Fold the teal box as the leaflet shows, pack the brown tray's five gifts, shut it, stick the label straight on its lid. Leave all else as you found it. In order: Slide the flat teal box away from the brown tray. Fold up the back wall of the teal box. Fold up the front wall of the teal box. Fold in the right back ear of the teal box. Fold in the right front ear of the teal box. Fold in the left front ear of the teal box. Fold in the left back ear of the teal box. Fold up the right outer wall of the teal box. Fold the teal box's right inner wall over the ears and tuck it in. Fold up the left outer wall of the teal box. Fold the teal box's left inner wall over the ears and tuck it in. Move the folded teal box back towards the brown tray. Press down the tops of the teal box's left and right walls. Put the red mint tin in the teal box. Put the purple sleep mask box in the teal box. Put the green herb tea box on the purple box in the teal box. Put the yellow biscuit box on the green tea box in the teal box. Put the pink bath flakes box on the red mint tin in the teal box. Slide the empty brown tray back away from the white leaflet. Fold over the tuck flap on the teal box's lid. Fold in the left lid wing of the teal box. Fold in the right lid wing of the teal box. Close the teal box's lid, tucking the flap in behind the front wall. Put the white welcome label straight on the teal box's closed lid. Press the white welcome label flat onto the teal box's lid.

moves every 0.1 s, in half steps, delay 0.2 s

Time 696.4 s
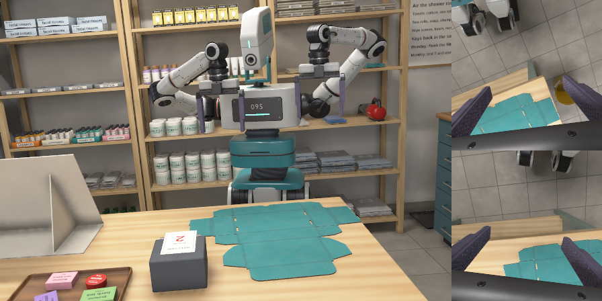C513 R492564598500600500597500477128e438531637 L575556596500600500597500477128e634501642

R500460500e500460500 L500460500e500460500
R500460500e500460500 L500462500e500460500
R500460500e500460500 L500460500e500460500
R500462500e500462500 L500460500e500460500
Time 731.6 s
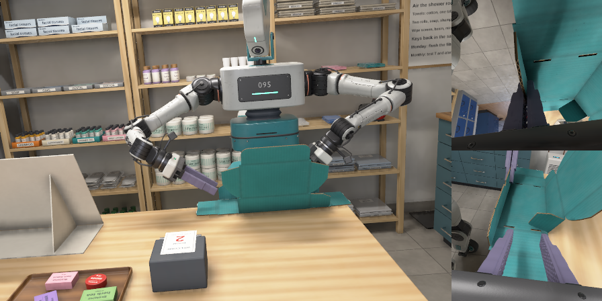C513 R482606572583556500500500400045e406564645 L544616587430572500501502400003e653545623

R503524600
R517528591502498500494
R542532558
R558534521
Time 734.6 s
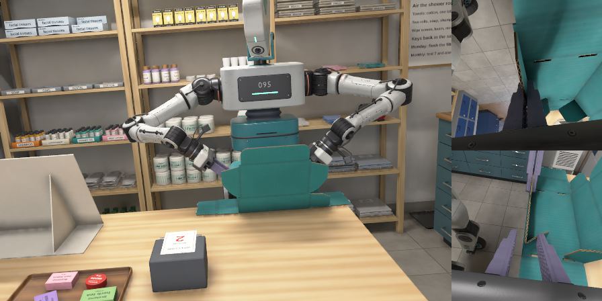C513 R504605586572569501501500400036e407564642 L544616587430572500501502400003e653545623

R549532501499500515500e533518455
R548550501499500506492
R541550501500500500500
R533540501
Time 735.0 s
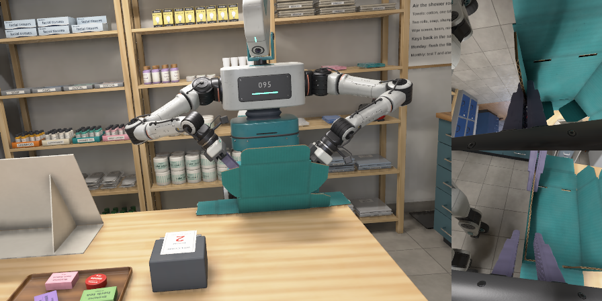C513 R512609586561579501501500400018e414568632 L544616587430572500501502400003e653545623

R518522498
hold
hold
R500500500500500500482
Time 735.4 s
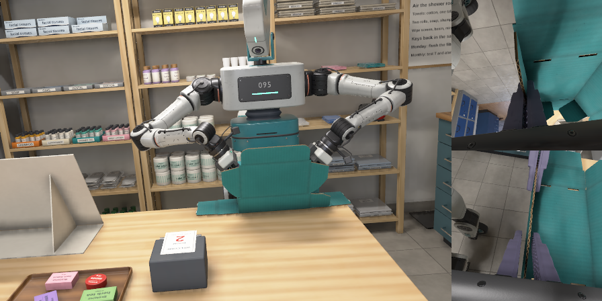C513 R518616586561579501501500400018e417571631 L544616587430572500501502400003e653545623

R500500500
hold
hold
hold
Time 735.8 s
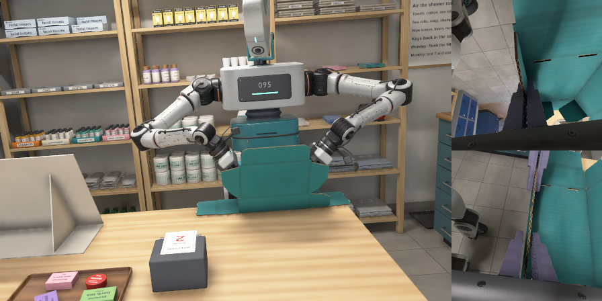C513 R518616586561579501501500400003e417571631 L544616587430572500501502400003e653545623

hold
L500504500500500500514
L500504500500500500513
hold
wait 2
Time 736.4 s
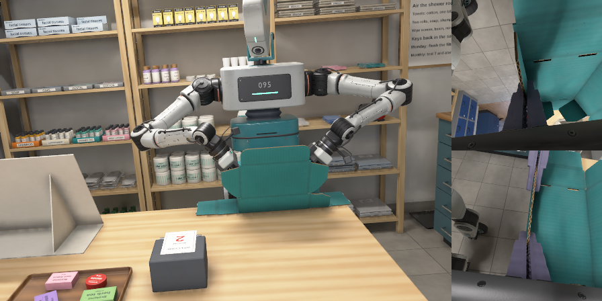C513 R518616586562579501501500400003e417571631 L544616587430572500501501400011e653545623

hold
L516486498
L543458498
L560438502500500500503
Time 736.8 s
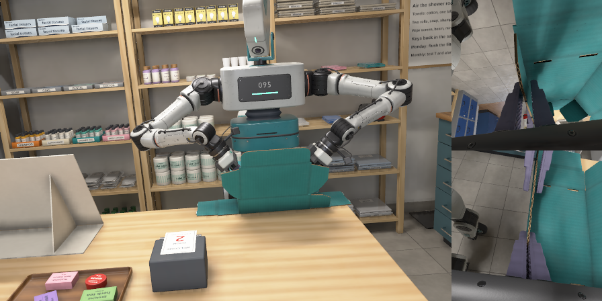C513 R518616586562579500501500400003e417571631 L544616587430572501501502400016e654545624

L565436505
L562450519502500500484
L558468538
L544484537515486501500
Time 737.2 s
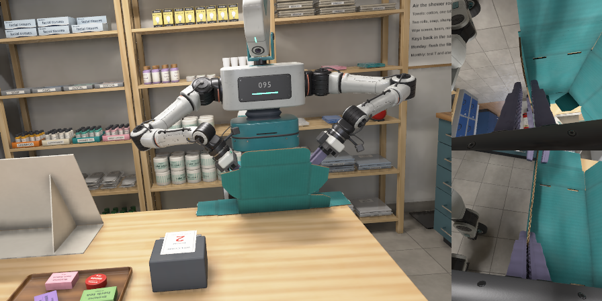C513 R518616586562579500501500400003e417571631 L556605587430572500501501400019e660541633

L521494518539460501500
L503500503557442499500
L498502499564436500500e499490494
L498502500564436500500
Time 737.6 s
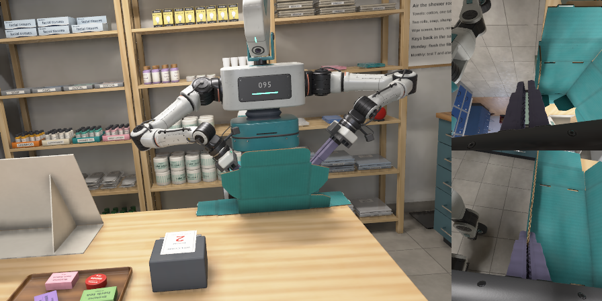C513 R518616586562579500501500400003e417571631 L565600593430572500522521405000e666539644

L500500500562436500500
L500500500562436500500
L500500500564436500500
L500500500564436500500e499488494
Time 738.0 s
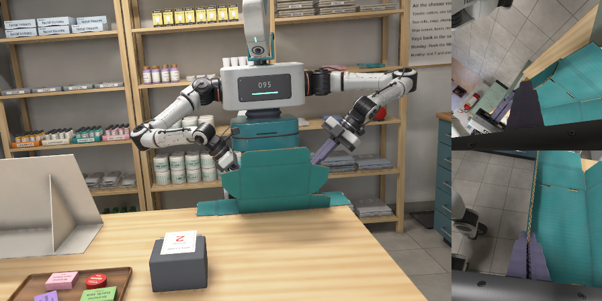C513 R518616586562579500501500400003e417571631 L565600593431572500561559447000e666537644

L500500500562436500500
L500500500562436500500
L500500500562436500500
L500500498562436500500
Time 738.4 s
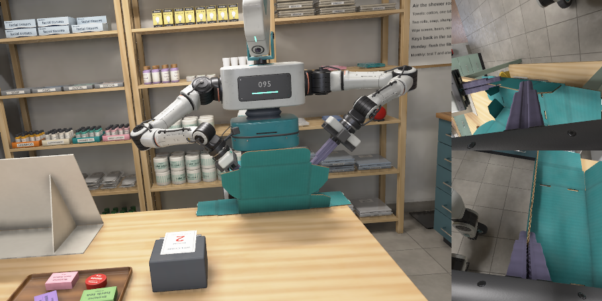C513 R518616586562579500501500400003e417571631 L565600593431572500572569504000e666535643

L500500500564436500500e497486497
L500500500564434500500
L500500500562434500500
L500500500562436500500
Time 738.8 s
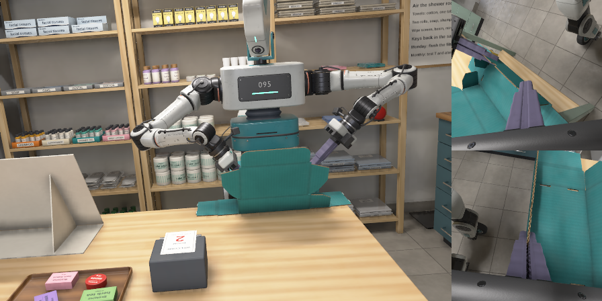C513 R518616586562579500501500400003e417571631 L565600593430572501553551567000e665534642

L500500500562436500500
L510512506549452507528
L527534518524478523500
L531538519503494524500
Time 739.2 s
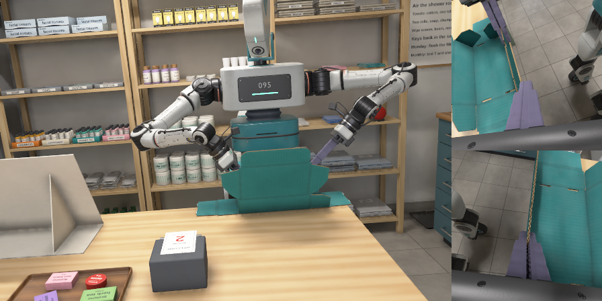C513 R518616586562579500501500400003e417571631 L565601593430571500506505600000e666533643

L518520508499498513500
hold
hold
hold
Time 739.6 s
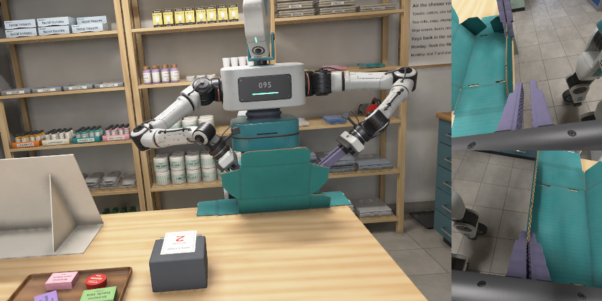C513 R518616586562579500501500400003e417571631 L570606596421562500499499600023e668537650

hold
hold
L492524510497500507512
L483548516497500515509
L476544503e490518474
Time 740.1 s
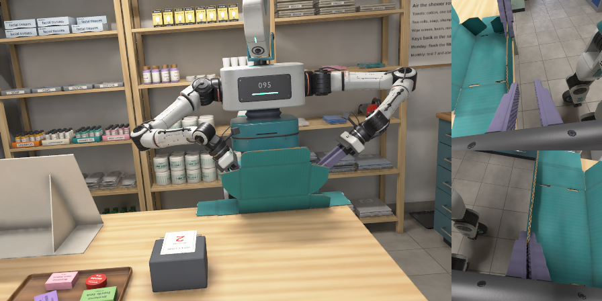C513 R518616586562579501501500400003e417571631 L569607596421561499499500600028e668538650

L476526485501500504512e488506464
L486510466
L496502456500498500510
L488498456
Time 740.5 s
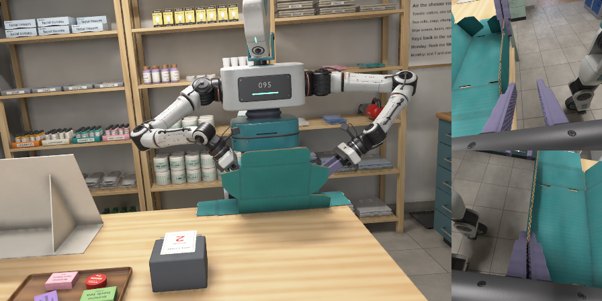C513 R518616586562579500501500400003e417571631 L565615596417556500499500600037e665541643

L474498459500500498516
L460498468
L452498478498498500492
L453500490
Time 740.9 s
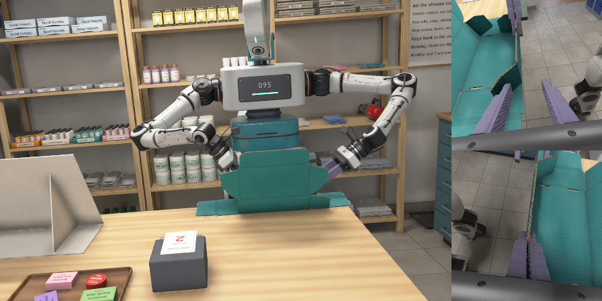C513 R518616586562579499500499400003e417571632 L560615587417556500500500600054e661542634

L454500498500500500476
L460500503
L466502504500500500460
L475502508500500500476
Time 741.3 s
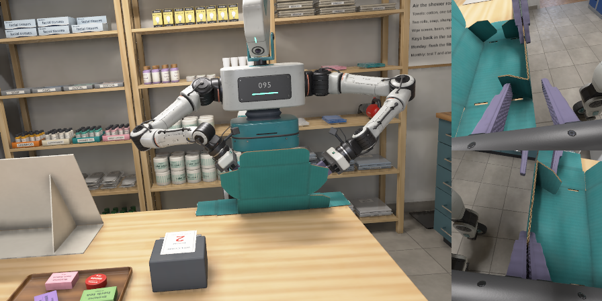C513 R518616586562579500500500400003e417571632 L551615585417556499499500600054e658543629

R502500501 L481502506
L488500503
hold
hold
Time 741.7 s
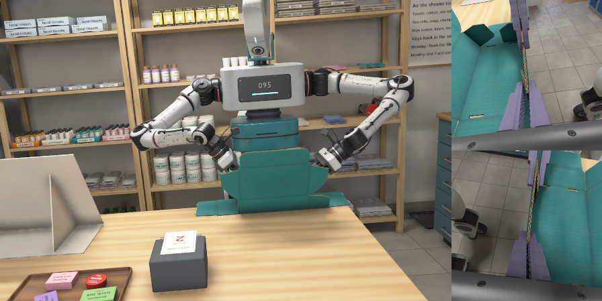C513 R518616586562579500501500400003e417571632 L545615586417556499499500600009e655543626

L497500503
hold
L499498502500500502524
L508494500
L524488498500502500539
L548478495
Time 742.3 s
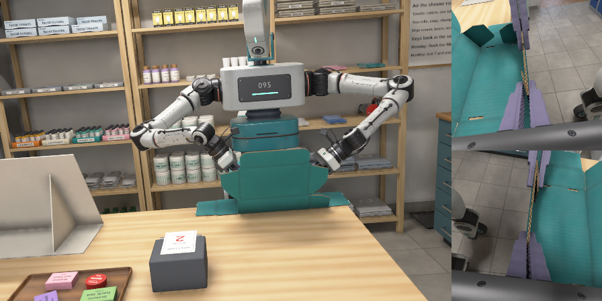C513 R518616586562579500501500400003e417571631 L545615586417556499498500600009e656543627

L566472491500500500524
L575470489
L573470489
L546480494
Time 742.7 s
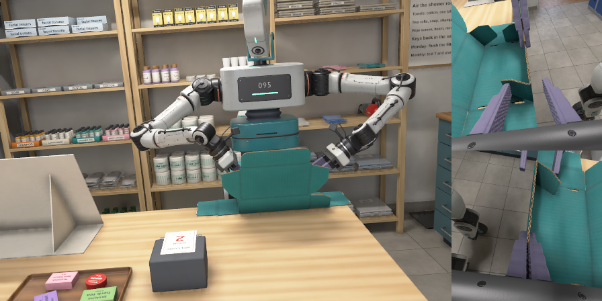C513 R518616586562579501501500400003e417571631 L555611585417556499499500600058e660541633

hold
hold
hold
hold
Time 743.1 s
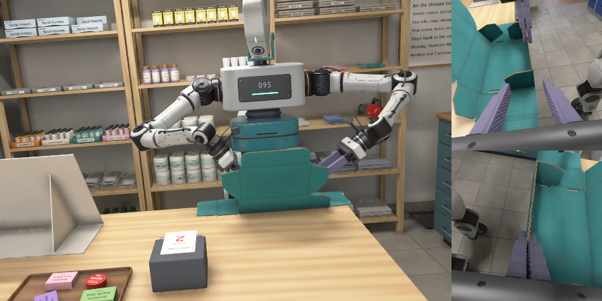C513 R518616586562579501501500400003e417571631 L565606583417556499499500600058e664540639

hold
L527498467500500500495
L552494432500500500491
L552496416
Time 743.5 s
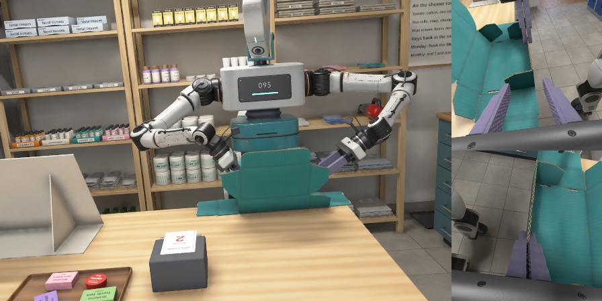C513 R518616586562579500501500400003e417571631 L567606580417556499499500600058e663540638

L539504411e471524455
L523512406e459544446
L513520405e447552440
L507524404e436548435
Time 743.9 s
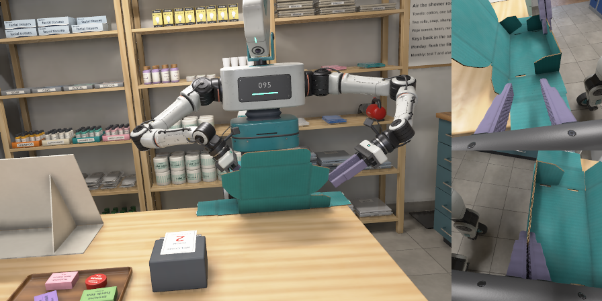C513 R518616586562579500501500400003e417571631 L576606563417556499499500600049e659543632

L499526406500498498503e423542434
L473532426e422534440
L448540454
L447532484
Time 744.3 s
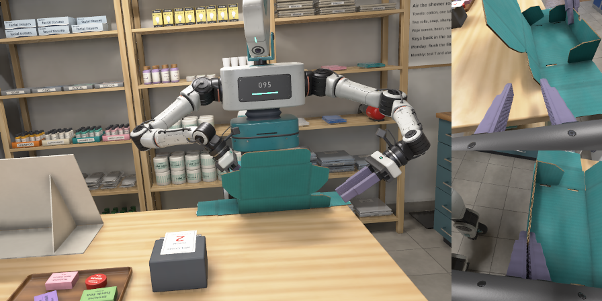C513 R518616586562579501501500400003e417571631 L576611543417556500499499600049e644554617

L455518508
L463510533
L470502546500502500507
L461502552
